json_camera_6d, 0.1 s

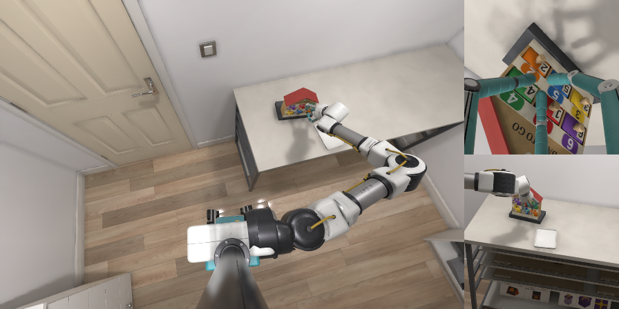R 455 -256 1194, -6 -23 97, -94 34 2, 17, tips 0 -15 199, 13 8 199, -13 7 199. Base. Camera 1151, -1 -36 -93
{"arm": {"position": [0.455, -0.256, 1.194], "rotation": [0.335, 0.911, 0.240, -0.940, 0.339, 0.023], "gripper": 0.017, "thumb": [0.000, -0.015, 0.199], "index": [0.013, 0.008, 0.199], "middle": [-0.013, 0.007, 0.199]}, "base": [0.000, 0.000, 0.000]}

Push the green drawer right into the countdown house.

{"arm": {"position": [0.451, -0.232, 1.146], "rotation": [0.334, 0.911, 0.241, -0.941, 0.338, 0.023], "gripper": 0.045, "thumb": [0.000, -0.032, 0.199], "index": [0.027, 0.015, 0.199], "middle": [-0.027, 0.016, 0.199]}, "base": [0.000, 0.000, 0.000]}
